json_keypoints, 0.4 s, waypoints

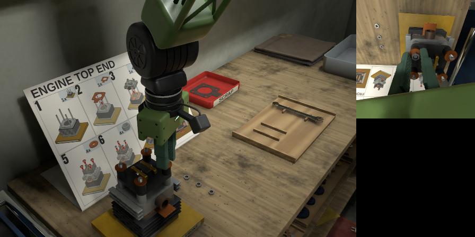R 551 75 172, 0 0 -100, -62 79 0, 19. Base. Camera 66 285 614, 76 -37 -54, -44 -90 -1
{"arm": {"points": [551.3, 74.7, 291.6, 563.5, 59.5, 171.6, 539.5, 90.4, 171.7]}, "base": [0.0, 0.0, 0.000]}

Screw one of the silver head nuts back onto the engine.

{"arm": {"points": [551.5, 74.7, 291.7, 570.5, 70.1, 171.7, 532.6, 79.8, 171.7]}}
